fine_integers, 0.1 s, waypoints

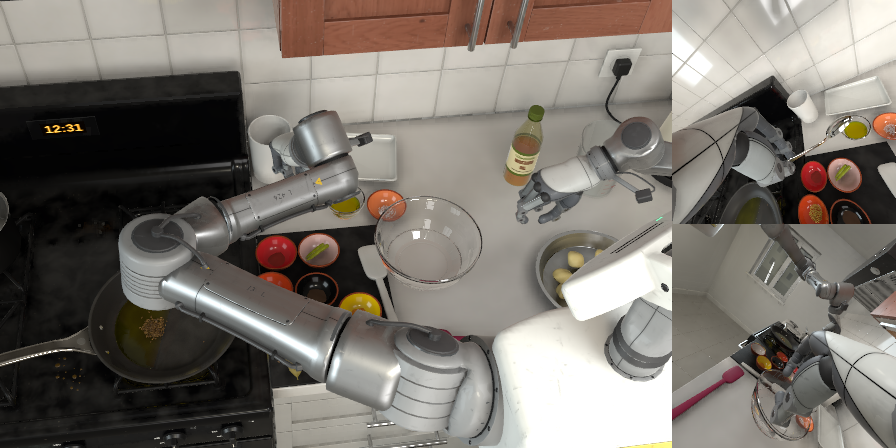R 520 -92 245, -1 33 -94, -13 94 33, 13, tips 16 30 122, 17 72 124, 7 47 80, -11 44 71. L 632 330 277, -7 1 -100, -92 -38 6, 0, tips 17 -42 134, 26 -56 135, 7 -56 134, -11 -47 60. Camera -351 432 1433, 60 -11 -79, -14 -99 3
51976,-9230,24488,-2040,30745,5219,1350,1627,2969,12192,1750,7224,12415,705,4654,8014,-1109,4374,7088,63187,33044,27734,25826,-17268,-1040,0,1719,-4221,13391,2599,-5570,13506,704,-5610,13423,-1075,-4696,6028

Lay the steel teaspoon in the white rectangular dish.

51991,-9193,24482,-2111,30738,5179,1417,1623,3012,12173,1756,7260,12350,702,4696,7959,-1107,4373,7097,66282,29531,28602,23580,-19925,-284,0,1324,-5350,13086,2399,-4952,13236,607,-5297,13215,-1073,-4625,6062
